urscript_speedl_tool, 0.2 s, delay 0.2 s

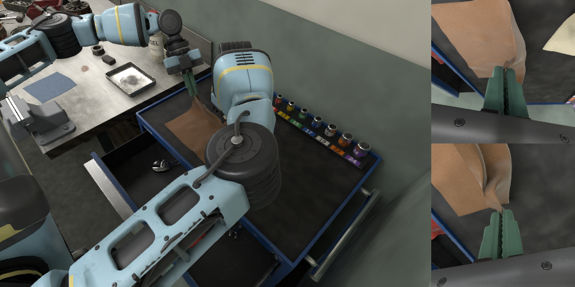R 57 517 488, 4 100 -6, 85 -1 52, 2. L -66 516 632, 30 83 -48, 92 -11 39, 2. Base. Camera 761, 1 78 63, 100 -1 0

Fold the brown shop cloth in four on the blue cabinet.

speedl(in_tool([-0.013, -0.051, 0.028, 0.01, 0.04, 0.31]), a=5) # right
rq_move(255) # right
speedl(in_tool([-0.020, -0.036, 0.021, 0.19, 0.19, 0.50]), a=5) # left
rq_move(254) # left
set_base([0.000, 0.000, 0.00])
